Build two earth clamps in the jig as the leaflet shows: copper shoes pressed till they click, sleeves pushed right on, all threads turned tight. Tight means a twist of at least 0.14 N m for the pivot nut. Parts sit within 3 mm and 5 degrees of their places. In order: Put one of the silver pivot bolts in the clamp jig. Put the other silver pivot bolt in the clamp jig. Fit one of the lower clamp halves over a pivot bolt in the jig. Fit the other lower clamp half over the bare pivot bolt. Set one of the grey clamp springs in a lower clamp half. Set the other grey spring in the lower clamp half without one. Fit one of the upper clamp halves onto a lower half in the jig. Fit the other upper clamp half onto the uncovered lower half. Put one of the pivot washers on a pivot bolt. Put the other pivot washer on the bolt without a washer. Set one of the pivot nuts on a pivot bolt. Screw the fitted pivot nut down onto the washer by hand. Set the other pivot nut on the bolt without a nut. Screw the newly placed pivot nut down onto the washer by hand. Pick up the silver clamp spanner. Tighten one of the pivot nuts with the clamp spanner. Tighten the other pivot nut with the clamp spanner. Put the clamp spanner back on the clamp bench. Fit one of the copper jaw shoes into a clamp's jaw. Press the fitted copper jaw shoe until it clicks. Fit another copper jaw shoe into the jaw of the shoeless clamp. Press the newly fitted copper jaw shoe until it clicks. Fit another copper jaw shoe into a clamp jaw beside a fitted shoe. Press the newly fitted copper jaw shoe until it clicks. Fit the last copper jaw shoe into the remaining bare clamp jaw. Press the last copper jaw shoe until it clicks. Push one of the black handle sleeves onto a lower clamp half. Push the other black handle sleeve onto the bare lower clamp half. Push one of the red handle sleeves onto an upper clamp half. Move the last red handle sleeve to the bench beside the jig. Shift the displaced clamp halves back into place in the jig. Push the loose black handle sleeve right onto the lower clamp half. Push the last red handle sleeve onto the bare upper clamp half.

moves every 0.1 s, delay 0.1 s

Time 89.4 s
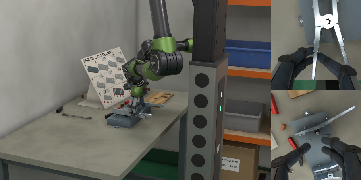C516 R502658783500600500581500442022t500480645i512519646m488518646e599588792 L499672732486599491561516578001t500509644i512491646m488491646e525591646

L500502500500500501500
L500502500
L501502499t500469480i500529482m500529483
L501503499
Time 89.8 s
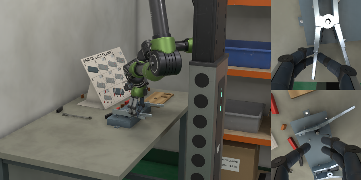C516 R502658783500600500581500442022t500480645i512519646m488518646e599588792 L499673732486599491560516578001t500509644i512491646m488491646e525591646

L501503499
hold
L500502500
L500503500
